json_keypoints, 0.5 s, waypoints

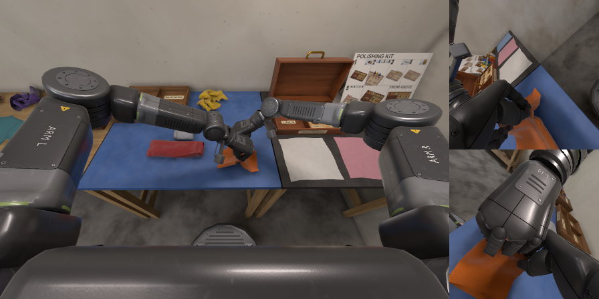R 480 -69 79, 0 0 -100, 0 100 0, 0, tips 14 37 125, 20 52 126, 4 51 126, -13 48 122, -28 49 109. L 398 -71 92, 10 0 -99, -1 100 0, 0, tips 13 -40 125, 21 -52 126, 5 -52 126, -13 -47 122, -28 -49 109. Base. Head 0 54. Camera 68 -1 623, 58 0 -82, 0 -100 0
{"right": {"points": [479.7, -69.7, 198.5, 480.3, -79.4, 78.5, 480.2, -59.4, 78.5], "thumb": [14.5, 37.0, 125.2], "index": [20.3, 52.1, 126.1], "middle": [3.9, 51.5, 125.8], "ring": [-13.1, 47.7, 121.7], "little": [-28.0, 49.4, 109.2]}, "left": {"points": [386.3, -70.9, 211.5, 398.2, -60.9, 92.1, 398.4, -80.9, 92.1], "thumb": [13.0, -39.9, 125.0], "index": [21.4, -51.6, 126.0], "middle": [4.7, -52.1, 126.1], "ring": [-12.8, -46.6, 121.9], "little": [-27.6, -49.2, 109.0]}, "base": [0.0, 0.0, 0.000], "head": [0.000, 0.951]}

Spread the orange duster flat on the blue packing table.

{"right": {"points": [475.2, -65.8, 242.4, 474.8, -75.4, 122.4, 474.7, -55.4, 122.4], "thumb": [17.4, 61.7, 115.4], "index": [19.5, 37.4, 120.0], "middle": [4.9, 45.2, 122.8], "ring": [-12.7, 47.5, 122.0], "little": [-27.8, 49.9, 109.2]}, "left": {"points": [379.8, -65.9, 254.1, 391.7, -55.9, 134.7, 391.7, -75.9, 134.7], "thumb": [17.3, -63.6, 115.3], "index": [20.0, -39.0, 121.2], "middle": [4.9, -44.7, 122.6], "ring": [-12.7, -47.2, 121.8], "little": [-27.5, -50.0, 109.0]}}
